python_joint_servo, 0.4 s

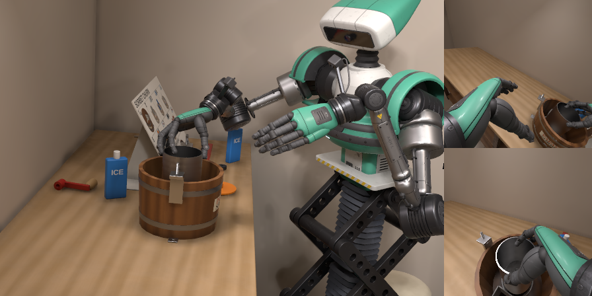R joints 60 28 -51 107 26 -73 89, 588 7 194, 28 56 -78, 94 -31 11, 77, tips 15 -3 124, 21 74 125, 4 104 126, -12 100 122, -28 86 109. L joints 27 36 17 131 55 -88 63, 489 251 302, 36 -68 -63, -90 -42 -6, 96, tips 15 12 123, 21 -106 124, 4 -106 125, -13 -107 122, -28 -104 102. Torso joints 259. Base. Camera 1179 1309 645, -45 -84 -29, -89 45 8
right.servo_j([1.047, 0.482, -0.890, 1.875, 0.448, -1.269, 1.545])
right.gripper.move(0.077)
right.move_thumb(0.015, -0.003, 0.124)
right.move_index(0.021, 0.074, 0.125)
right.move_middle(0.004, 0.104, 0.126)
right.move_ring(-0.012, 0.100, 0.122)
right.move_little(-0.028, 0.086, 0.109)
left.servo_j([0.465, 0.628, 0.288, 2.279, 0.951, -1.534, 1.105])
left.gripper.move(0.096)
left.move_thumb(0.015, 0.012, 0.123)
left.move_index(0.021, -0.106, 0.124)
left.move_middle(0.004, -0.106, 0.125)
left.move_ring(-0.013, -0.107, 0.122)
left.move_little(-0.028, -0.104, 0.102)
torso.move(0.259)
base.move(0.000, 0.000, 0.000)

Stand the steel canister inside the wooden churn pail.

right.servo_j([1.026, 0.486, -0.896, 1.875, 0.430, -1.250, 1.549])
right.gripper.move(0.061)
right.move_thumb(0.015, 0.034, 0.122)
right.move_index(0.021, 0.072, 0.125)
right.move_middle(0.006, 0.073, 0.123)
right.move_ring(-0.012, 0.094, 0.123)
left.servo_j([0.464, 0.628, 0.290, 2.281, 0.952, -1.535, 1.105])
